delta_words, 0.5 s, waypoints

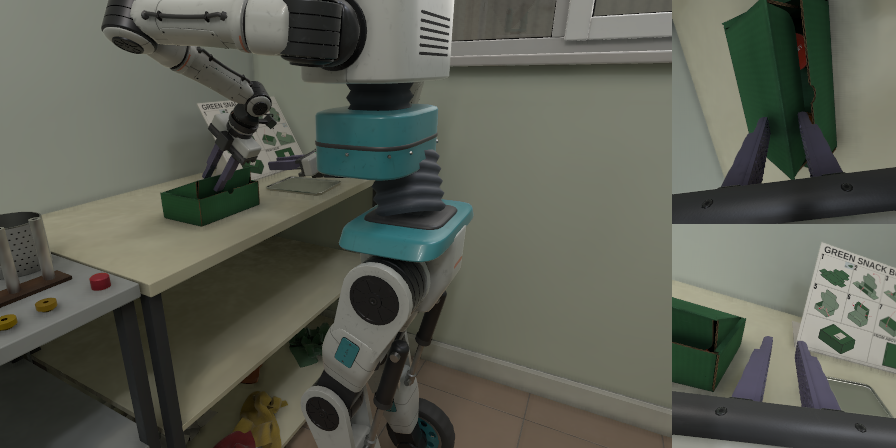R -176 256 1272, -84 15 51, 50 -14 86, 30. L -318 262 1101, -53 79 32, 67 61 -41, 37. Base. Camera 1143, 0 33 94, 100 1 0

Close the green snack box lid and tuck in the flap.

R right 30 up 10 away 80 tipaway 15 ccw 4 tipright 15 L right 2 up 4 near 2 tipnear 10 tipright 17 close 3 B500500500
